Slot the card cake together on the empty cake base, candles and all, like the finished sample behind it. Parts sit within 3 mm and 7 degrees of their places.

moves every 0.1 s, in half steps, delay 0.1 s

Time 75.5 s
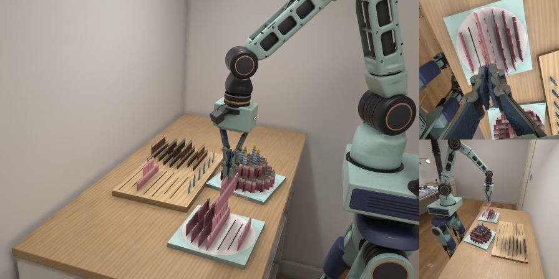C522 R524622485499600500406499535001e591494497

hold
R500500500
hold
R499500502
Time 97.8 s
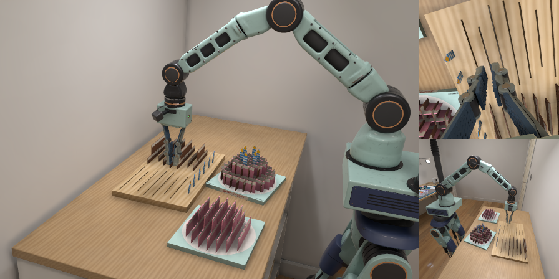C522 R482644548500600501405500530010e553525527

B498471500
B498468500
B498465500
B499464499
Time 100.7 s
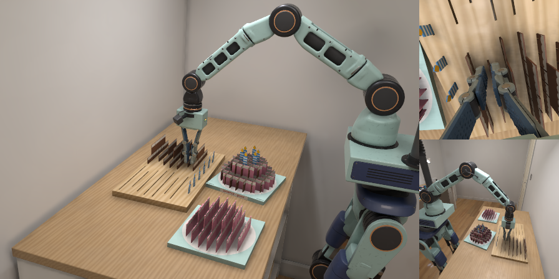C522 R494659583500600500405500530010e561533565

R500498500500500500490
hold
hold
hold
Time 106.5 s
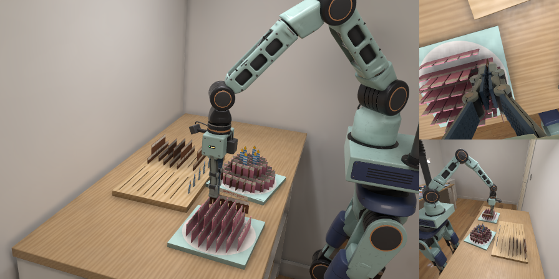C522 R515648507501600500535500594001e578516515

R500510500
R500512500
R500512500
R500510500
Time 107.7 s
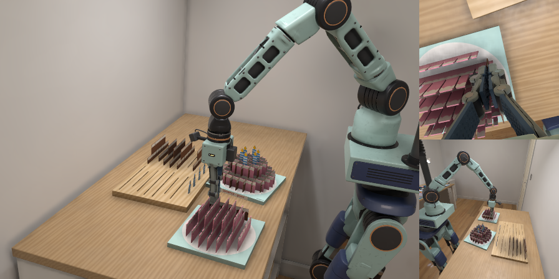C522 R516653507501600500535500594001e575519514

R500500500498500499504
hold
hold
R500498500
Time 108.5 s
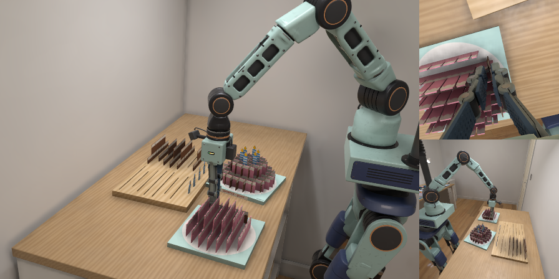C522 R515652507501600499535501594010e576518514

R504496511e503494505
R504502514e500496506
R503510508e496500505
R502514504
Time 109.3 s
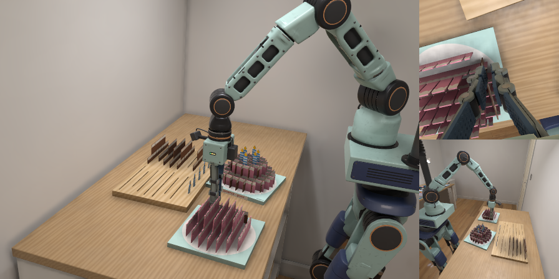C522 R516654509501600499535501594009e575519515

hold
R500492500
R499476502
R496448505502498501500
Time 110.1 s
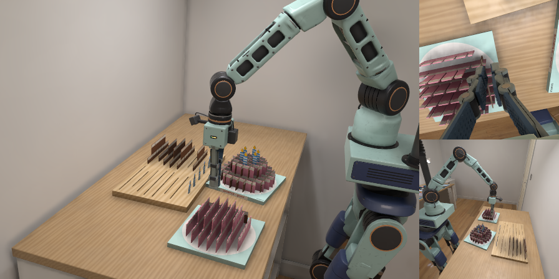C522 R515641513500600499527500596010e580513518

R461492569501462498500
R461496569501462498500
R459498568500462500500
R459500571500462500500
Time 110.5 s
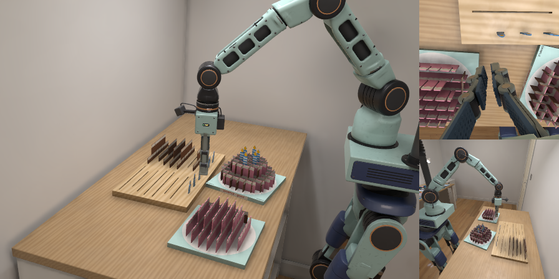C522 R506639527501600500499500600010e574514528

R459500571502464501500
R459502568502464501500
R461500566499462502500
R461500569499462502500
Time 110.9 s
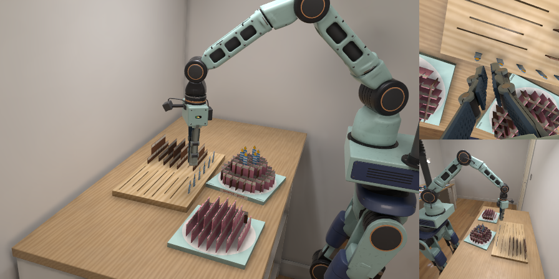C522 R496639544501600500468500595010e567520540

R459500571502464501500
R459500568502462501500
R461500566500462500500
R461500569502464501500
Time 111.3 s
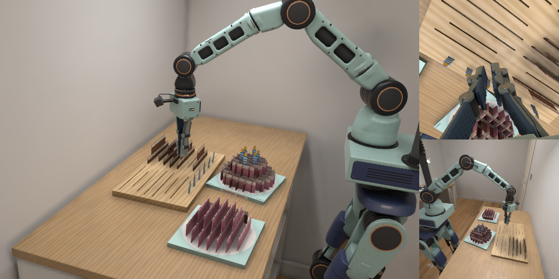C522 R488639557501600500445501584010e563525547

R459500571502464501500
R459500568499462502500
R459502568499462502500
R461506569502462501500
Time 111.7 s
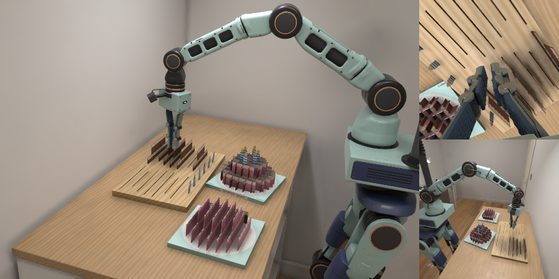C522 R479639572501600499424501565010e558534557

R461508566502464501500
R463514563502466501500
R467518556502468501500
R477518536502476501500
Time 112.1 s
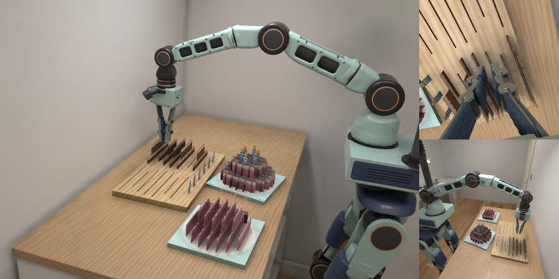C522 R470641588501600500408501539010e552553568

R487514521500486503500
R495508509
hold
hold
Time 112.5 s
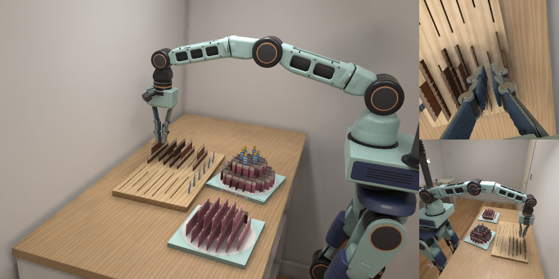C522 R467644592499600500405500530010e551557569

hold
hold
R497506500
R497516500
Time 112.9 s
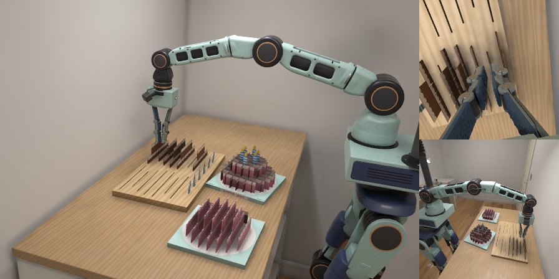C522 R467644592499600500405499530010e551557569

R498532499
R498546499
R498552499500500497500
R500548500
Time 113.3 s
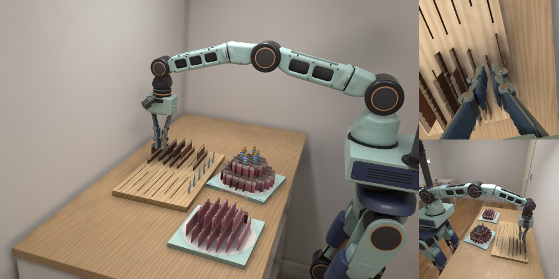C522 R467651592500600500405500530010e550561570

R500536500
R500520500
R500510500
hold
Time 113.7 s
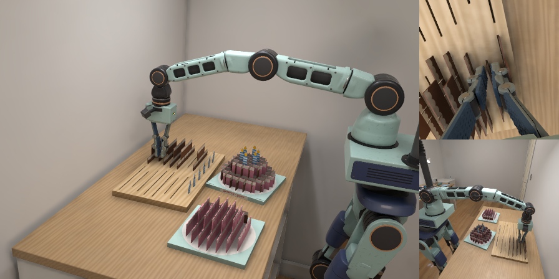C522 R467658592501600500405501530010e549567570

hold
R500500500500500500490
R500500500
hold
hold
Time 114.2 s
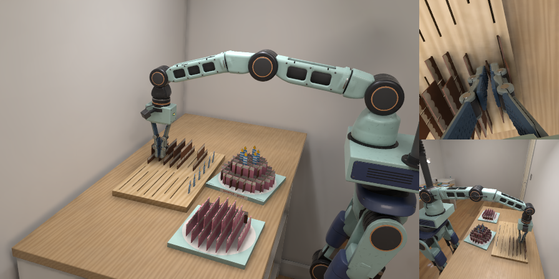C522 R467659592501600500405501530002e549568570

hold
hold
hold
hold
R500486500
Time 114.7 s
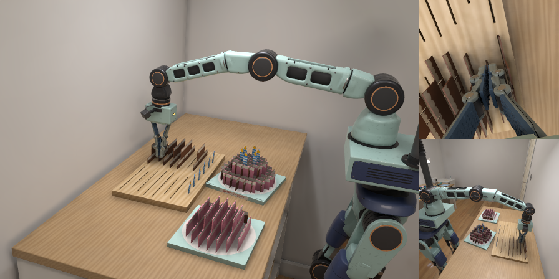C522 R467659592501600500405501530001e549568570

R500470500
R500444500
R501422498
R502406491500504500500
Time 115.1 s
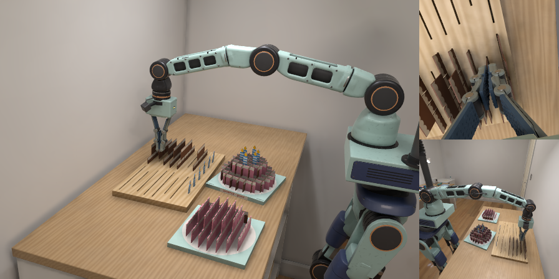C522 R467647592500600500405500530001e550561569

R507408480500510500500
R515432449500522500500
R524460420500532497500
R529484406500536497500e520428441
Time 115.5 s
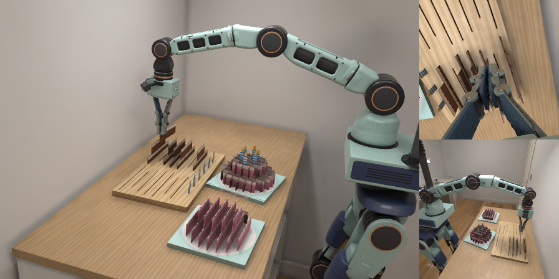C522 R469633584500600500409500542001e553548566

R529494403500538500500
R530498402500538500500
R530498402500538500500
R529500403498538499500
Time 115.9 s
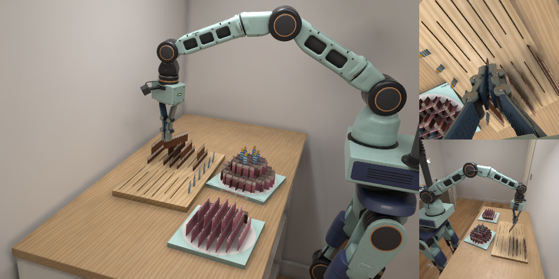C522 R476632563500600500424500565001e558534553

R529500403498538499500
R527500402498538499500
R527500402500536500500
R528500405500536500500
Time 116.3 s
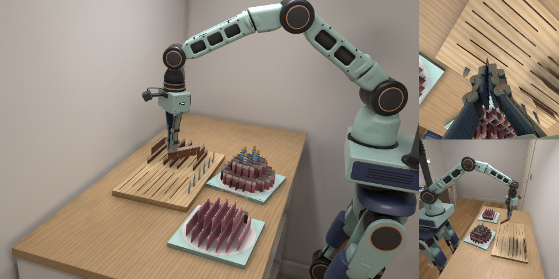C522 R482632542500600500446500584001e562526542

R528500405500536500500
R530500402498536499500
R530500402498538499500
R530500402498538499500
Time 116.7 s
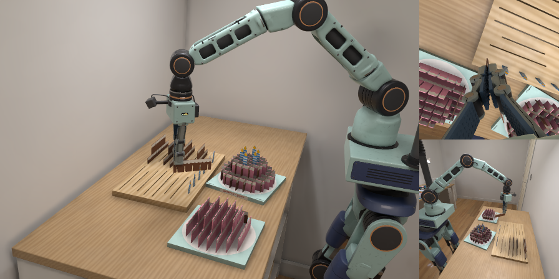C522 R489632521501600500471500596001e566523530

R527500402500538500500
R528500405500538500500
R529500403499536502500
R530502402499538502500
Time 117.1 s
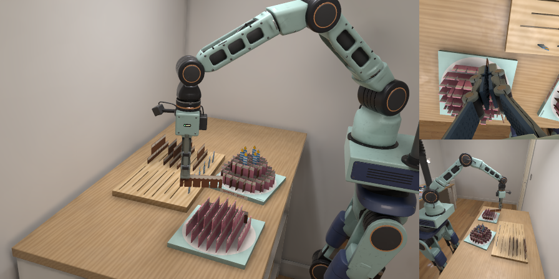C522 R495632500501600500500500600001e571522518

R528502405500536500500
R527506409498534499500
R523510419498530499500e517516451
R517510441499524502500
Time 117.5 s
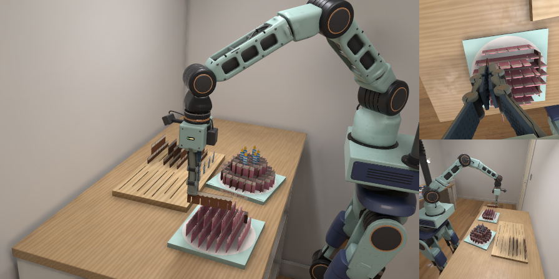C522 R501633480501600500526500597001e575523507

R512508465499514502500
R505506488
R500502497498502499500
hold
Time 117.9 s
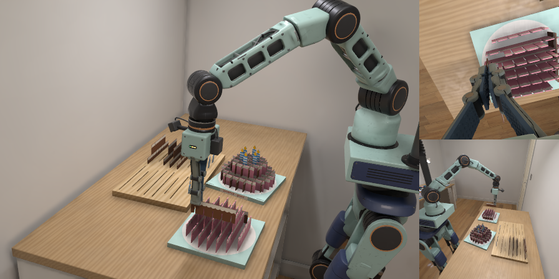C522 R503634473500600499535500594001e577525502

hold
R499510502
R497520503
R499536502501502498500
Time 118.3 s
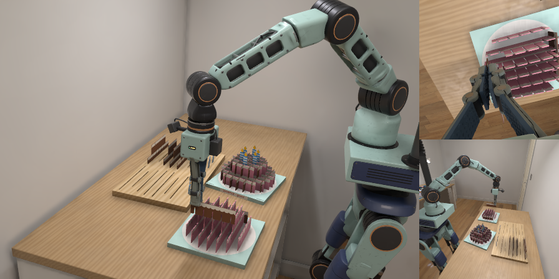C522 R503636473501600499535500594001e577525502

R500546500
R500542500
R500528500
R500512500
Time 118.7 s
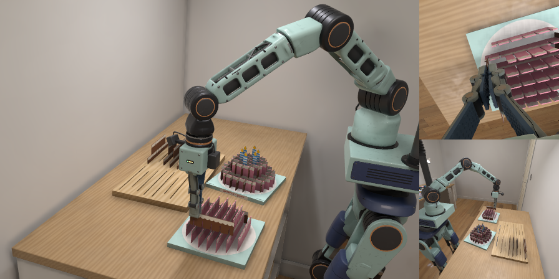C522 R503644473501600500536500593001e574530500

R500504500
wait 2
R500502500
R500506500499498502500
R500508500
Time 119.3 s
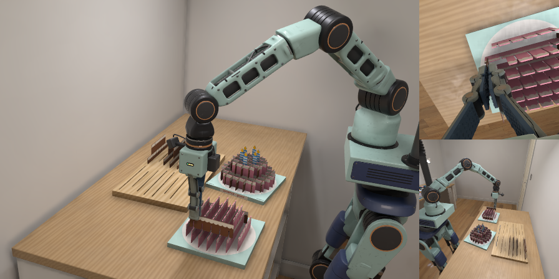C522 R503645473501600500536500593001e574530500

R500510500
R502512501
R500512500
R500510500
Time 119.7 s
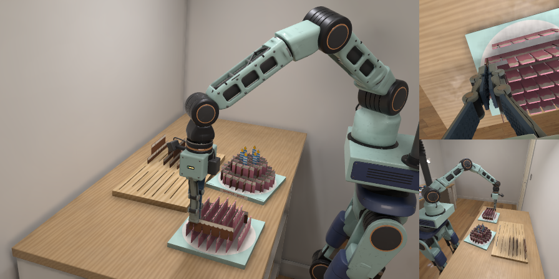C522 R503648473500600499535500594001e573531500

R500510500
R500510500
R500510500
R500510500
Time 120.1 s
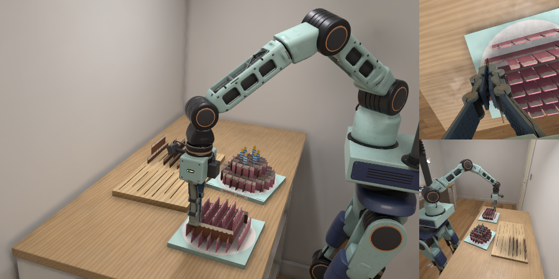C522 R503650473500600499535500594001e572532500

R500510500
R500510500
R500510500
R500510500
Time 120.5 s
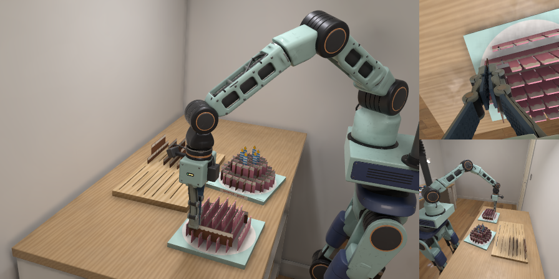C522 R503652473500600499535500594001e572533499

R500510500
R500508500
hold
R500502500
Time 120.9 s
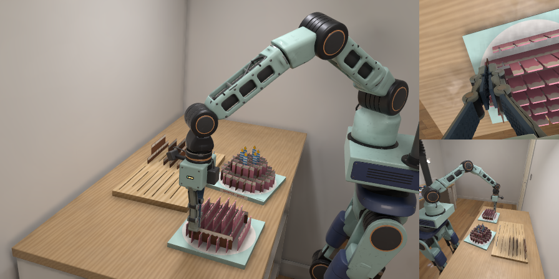C522 R503654473500600499535501594001e571534499

hold
hold
hold
R500500500500500500510
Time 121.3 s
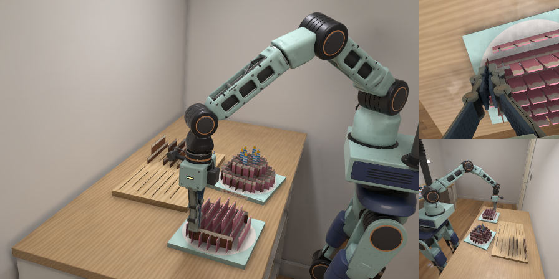C522 R503654473500600499535501594001e571534499

R500500500500500500504
hold
R500498503
R500490500
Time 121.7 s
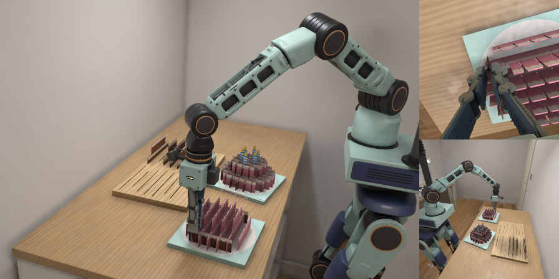C522 R503654473500600499535500594010e571534499

R498484499
R500484497
R498490493
R495498488
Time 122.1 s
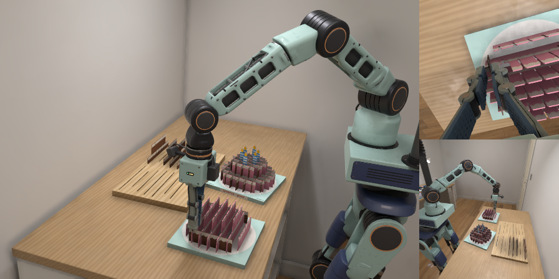C522 R503651473500600499535501594010e572533499

R495506488
R498514493
R500518497
R498516499
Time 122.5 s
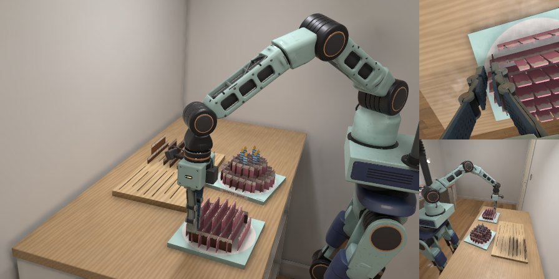C522 R502653471501600499535500594010e571535498

R499510502
hold
R500506500
hold
hold
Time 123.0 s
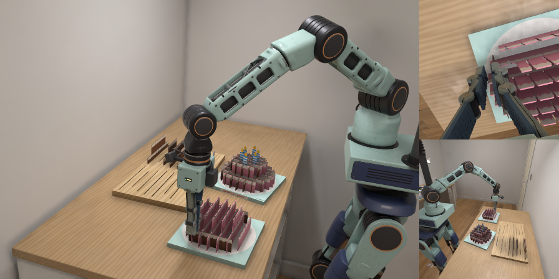C522 R502654471500600499535501594010e571536498

R502492501
R500476503
R501448508500496500500
R500432521500490500500
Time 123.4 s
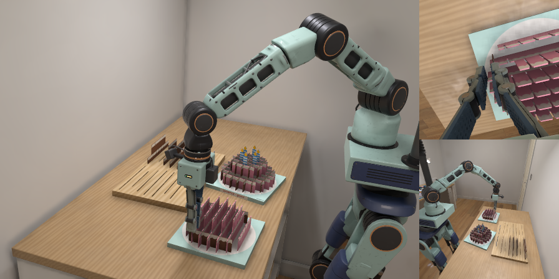C522 R502650471501600499535500594010e571535499

R501444551500478500500
R501466581500468500500
R502486598501462498500
R502494598501462498500
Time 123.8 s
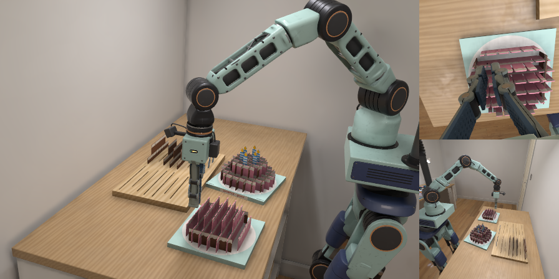C522 R502640484500600499517501599010e574525506

R501498599501462498500
R504500599501462498500
R502500600502462501500
R502500598500464500500
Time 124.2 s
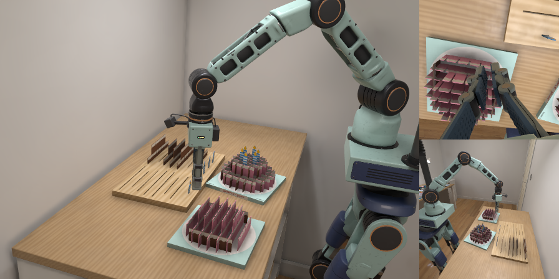C522 R503640506500600499488501599010e573519519

R502500600501464498500
R502500600501462498500e498490548
R502500600502462501500
R502500600502462501500
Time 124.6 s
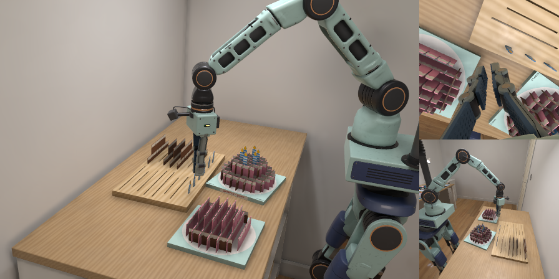C522 R503640527500600500460501592010e572516531

R501500599501462498500
R501500599501462498500
R501500599500462500500
R502500600502462501500
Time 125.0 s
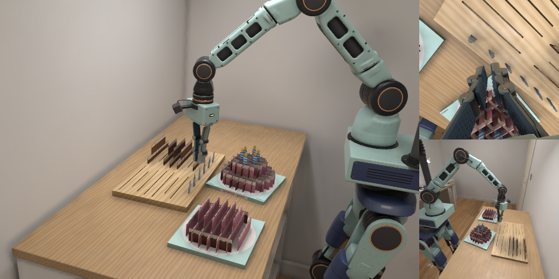C522 R503640549500600500436500577010e572515543

R502500600502464501500
R502502600501464498500
R502502600501462498500
R504506596500462500500
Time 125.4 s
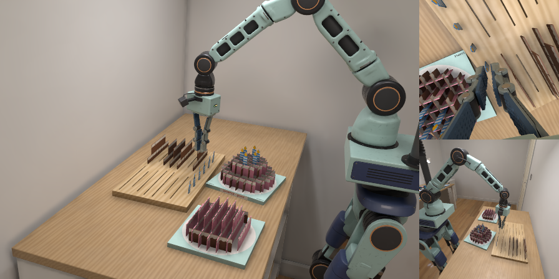C522 R504640571500600500417500556010e572516556

R503510590500466500500
R501514581502470501500
R501516557502476501500
R502516531500486500500
